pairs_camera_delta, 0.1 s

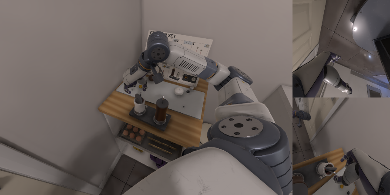R -44 -33 540, 11 48 87, -98 17 3, 35, tips 15 13 125, 15 81 125, 6 44 73, -10 40 64, -22 39 58. L -213 680 501, 57 72 -39, 48 -68 -55, 96, tips 15 12 123, 21 -106 124, 4 -106 125, -13 -107 122, -28 -104 102. Base. Head -37 47. Camera 1413, 0 -68 -73

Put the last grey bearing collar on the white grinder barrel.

R: position x=-3 y=+4 z=+1 rotation rx=+5.5 ry=+6.9 rz=+5.2 grip=+10 thumb thumb_x=-1 thumb_y=-7 thumb_z=+0 index index_x=-1 index_y=+6 index_z=+0 middle middle_x=+0 middle_y=+0 middle_z=+1 ring ring_x=+0 ring_y=+0 ring_z=+1 little little_x=+0 little_y=+0 little_z=+1 | L: position x=+0 y=+0 z=+0 | base forward=+0 left=+0 turn_left=+0.0
